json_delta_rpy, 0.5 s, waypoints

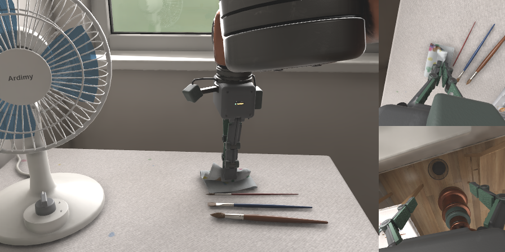R 606 34 260, 0 0 -100, 0 -100 0, 138. L 319 633 38, 0 0 -100, -98 -18 0, 4. Camera -321 668 395, 92 7 -38, 7 -100 0

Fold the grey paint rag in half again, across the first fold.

{"right": {"position": {"x": -0.1, "y": -0.2, "z": -0.1}}, "left": {"position": {"x": -15.8, "y": -2.9, "z": 0.0}, "rotation": {"roll": 0.0, "pitch": 0.1, "yaw": 0.0}, "grip": 0.35}}
